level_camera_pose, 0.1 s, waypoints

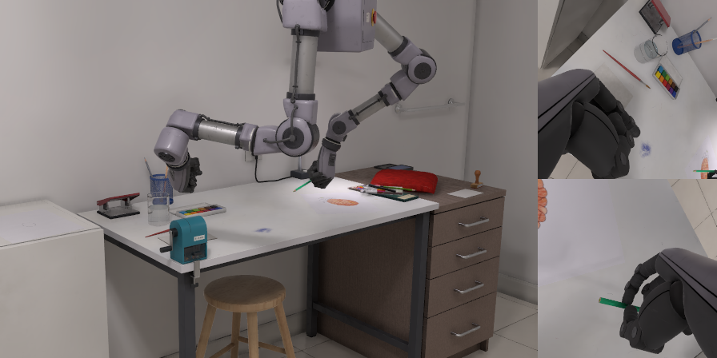R 145 547 2379, -70 58 41, 33 78 -53, 0, tips 14 44 107, 22 57 110, 5 45 64, -12 43 57, -28 40 52. L -191 435 1955, 64 26 72, 65 -69 -32, 0, tips 21 -44 80, 20 -47 125, 5 -44 74, -11 -40 67, -27 -38 59. Base. Camera 660, 0 22 97, 100 -1 0
R536637845430558541533578447000t500500500i500500500m500500500r500500500l500500500 L452609739564526572565431468000t500500500i500500500m500500500r500500500l500500500 B500500500

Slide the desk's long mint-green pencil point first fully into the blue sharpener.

R536636845431559542534577447000t504514491i499485490l500500501 L452609739564527572565431468000m500500501 B501504499
